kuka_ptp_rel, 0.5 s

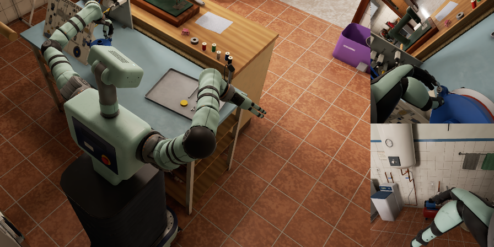R joints 24 147 7 130 -118 105 -51, 370 -391 480, 68 -20 -71, -26 -96 2, 81, tips 13 -10 103, 18 89 104, 3 90 105. L joints 39 85 -20 78 104 -90 45, 499 555 246, -17 -5 -98, -94 -29 18, 25, tips 12 -21 104, 20 -58 106, 6 -58 105. Torso joints 269. Base. Camera -447 -715 1438, 49 38 -79, 63 -78 1

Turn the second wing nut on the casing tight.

R: PTP_REL {A1 0.45, A2 -0.03, A3 -0.22, A4 0.21, A5 0.00, A6 0.12, A7 -0.07}
L: PTP_REL {A1 11.16, A2 -10.42, A3 4.09, A4 -23.53, A5 24.10, A6 -24.65, A7 -61.55}
L: GRIP(24.5)
L: SET_index({index_x -0.6, index_y 0.7, index_z -1.1})
